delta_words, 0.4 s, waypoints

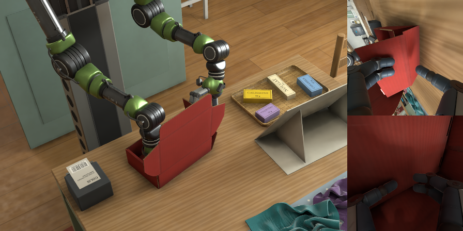R -85 1278 1135, 48 85 20, 65 -50 57, 29, tips 0 -23 130, 12 23 130, -12 22 130. L 10 1210 1303, -51 54 -67, 57 79 20, 39, tips 0 29 129, 12 -27 131, -12 -27 131. Base. Camera 1293, -5 68 73, 100 7 0

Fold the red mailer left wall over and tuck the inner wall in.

R left 1 down 9 away 3 tipaway 0 open 13t500488506i500501500m500500500 L left 40 down 1 near 39 tipnear 2 tipright 2 open 1t500500500i500499500m500501500 B500501500
